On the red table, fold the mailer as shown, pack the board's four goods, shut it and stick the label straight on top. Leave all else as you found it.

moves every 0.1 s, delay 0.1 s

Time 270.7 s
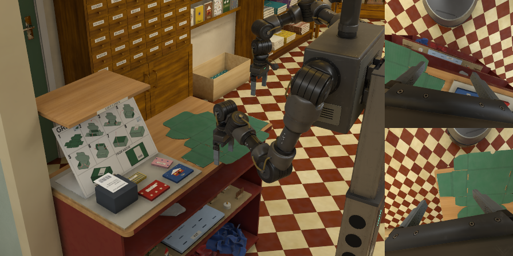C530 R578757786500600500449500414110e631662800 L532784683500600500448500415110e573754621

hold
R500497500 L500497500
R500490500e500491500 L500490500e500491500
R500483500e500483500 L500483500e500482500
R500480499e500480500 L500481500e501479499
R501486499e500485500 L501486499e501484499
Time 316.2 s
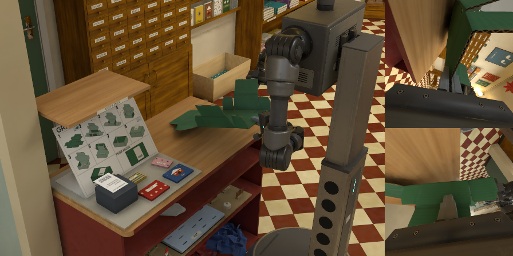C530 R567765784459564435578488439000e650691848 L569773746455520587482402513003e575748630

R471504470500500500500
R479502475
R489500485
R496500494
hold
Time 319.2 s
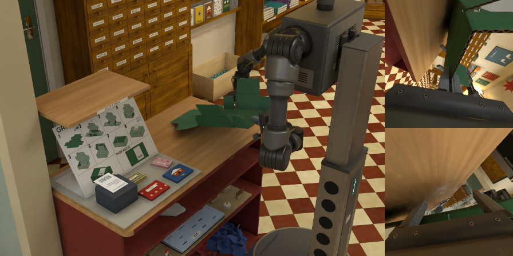C530 R555792789487552416591472469110e607705824 L569773746456520587483402513003e574748630

R498503502502500503500 L499504501497500497500
R496507503504500506500 L497508502494500493500
R494510505507500509500 L495512504491500489500
R492512506508500510500 L494515505489501486500
R492513507509500511500 L494517505488501484500
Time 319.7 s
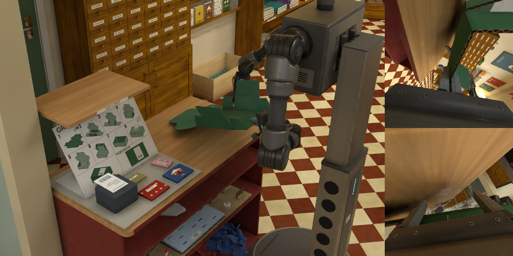C530 R553795790482556419593482467110e608706825 L567776747458531585472406521003e573748631

R492513506509500511500 L494518505487501484500
R493509505507500509500 L496519504486501484500e481501511
R496506502505500506500 L497520504486501484500
R498503501 L498521503486501484500
R499502500 L498521503486501484500
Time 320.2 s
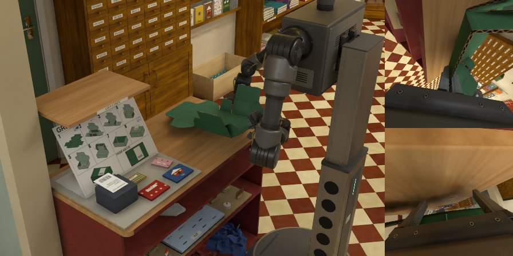C530 R550800793474562426594499466110e612708826 L565785749471558576449423538003e566748635

L498519503486501484500
R500501499 L498518502487501484500
L498515503487501484500
L498512503487502484500
R500499500 L497510503487502485500
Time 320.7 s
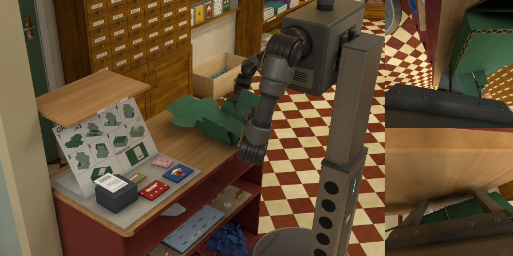C530 R550801793473562426594500466110e612708826 L563794751489578562431449552003e556747640

L497509502487502485500
L498508502487501485500
R500499499 L498506502487501484500
R501498499 L498504502487501484500
R501498499 L499505503486501484500e483493551
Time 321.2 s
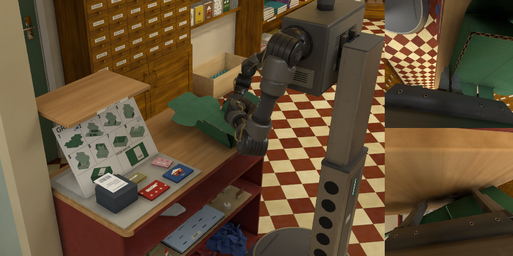C530 R550800793473562426594500466110e612708826 L561796752511588545422479559003e556749654

R500495500499499501500 L499505503487501485500e472488542
R499489498497499501500 L499505502489501487500e470486534
R500480495492501503500 L500505501491501490500e478489524
R502472492487504506500
R505468489484505508500
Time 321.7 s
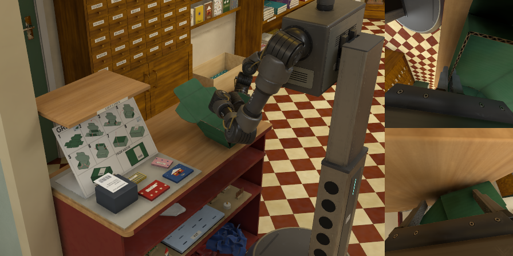C530 R550796792472557423594499465110e614707828 L559796753526590534420500560007e547745669

R507468489483507509500
R511470487484508509500
R512472485486511509500
R513477484489512508500e552511507 L504505501498501498500
R515484486493512505500e548509504 L504504500500500499500e497499499
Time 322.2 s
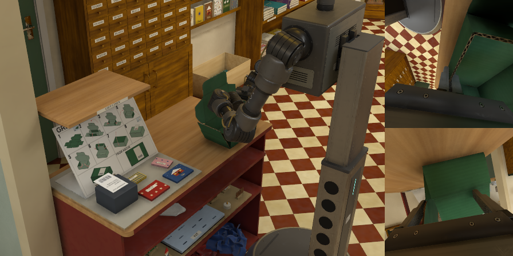C530 R555781786455531416588500452110e632711834 L559796752527591532421502561003e546744671

R512491490497508503500 Le497499497
L503504501499499499500
hold
R499501497499500500500
hold
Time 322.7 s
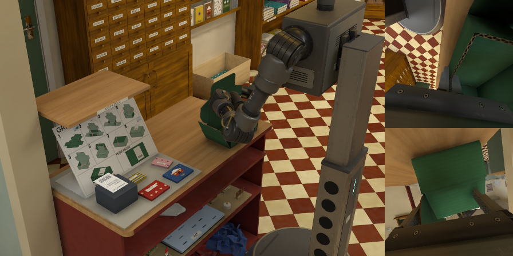C530 R559778784446527420583501444110e646713836 L560796752527591533422501562003e545744670

R499503496499501500500
R497508493499503500500
R496513491499504499500
R496517490500504499500
R498518491500503499500
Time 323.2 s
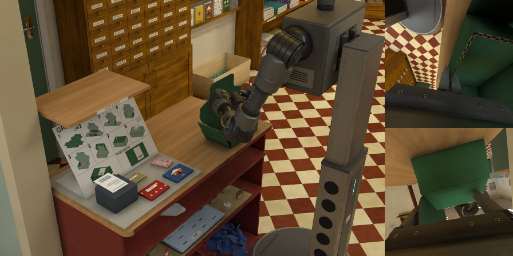C530 R557780783443525422581501441109e646715834 L560796752527591532422502562003e544743670

R498517491500502499500
R497514493
R498514493
R499512495
hold
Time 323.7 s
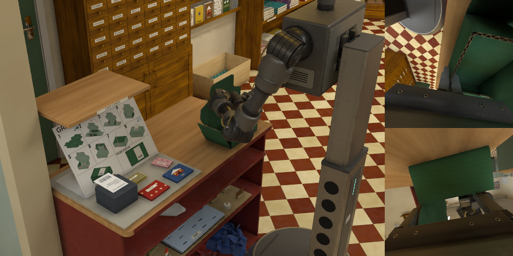C530 R555784780440524424579501438110e645719830 L560796752527591532421502561003e544743670

hold
hold
L502504502500500499540
L502504502500500499540
L502504502500499500540
L502503502501499500540
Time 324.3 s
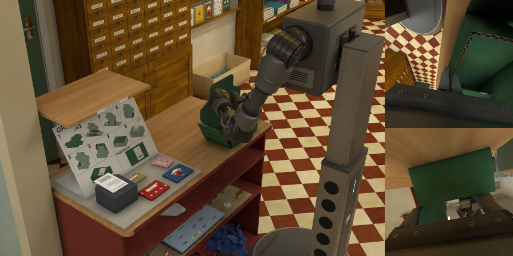C530 R555785780440524424579501438110e645720830 L560796752527591532421502562008e544743671

L501500501501500500538
hold
hold
hold
L499496498
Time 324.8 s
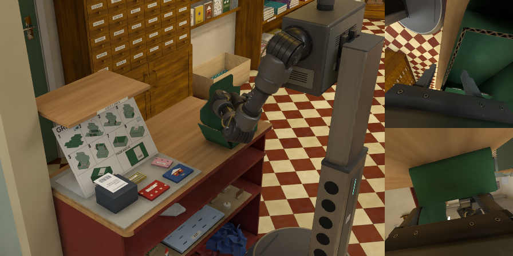C530 R555785780440525424579500438110e645720830 L560797752527591532421501561060e545744670

L495484494e479492498
L489471490500501501500e454479497
L484462485500505503500e433463499
L480459480499510506500e425450502
L475461474498518511500e426439508
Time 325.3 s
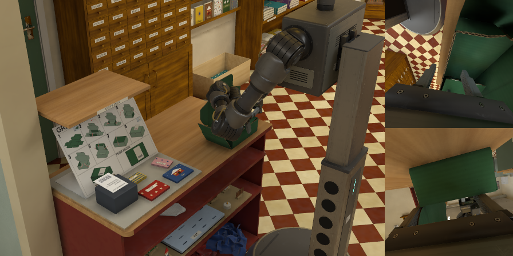C530 R555785780441525423579500439110e645720830 L557787749525591532422499563060e530737669

L471464471497524516500e434433512
L469467471497527518500e445431514
L467469471497528519500e454432512
L465475470497528519500e463435509
L463482470497528519500e469441501
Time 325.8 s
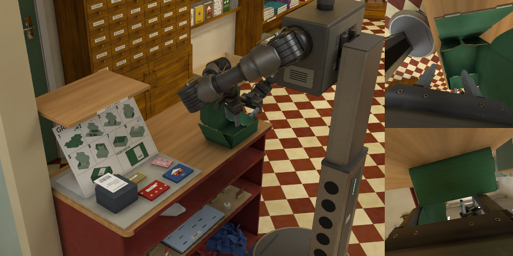C530 R555785780441524423579500439110e644720830 L543770736511597522453485587060e500705673

L459490469498528519500e476447493
L457496469498527519500e481454487
L456499469498527518500e486459482
L457502471497527519500e488470479
L459508475498527519500e495488472
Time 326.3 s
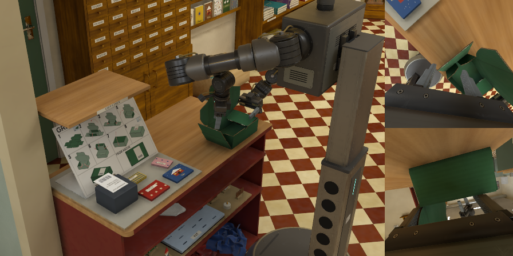C530 R555785780441525423579500439110e645720830 L524765720488597519504482598060e488680669

L465517482498526518500
L471528490499526518500
L477534495499525517500
L482531498499520514500
L487522499499514511500
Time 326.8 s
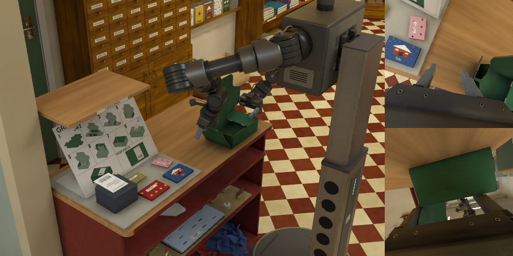C530 R555785780441525423579500439110e645720830 L508775712468591525550494586060e489684652

L493511501500507506500
hold
hold
hold
hold
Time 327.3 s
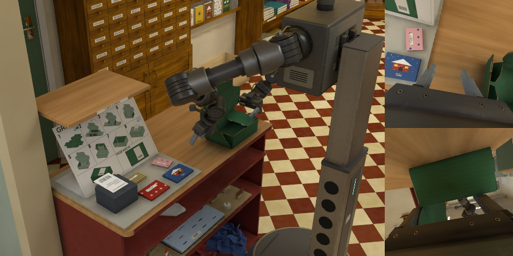C530 R555785780441525423579500439110e645720830 L504781712463588529561500579060e491689646

L507504510
L514507522500501500500
L521502532e504511548
L526494535e506507559
L531490537
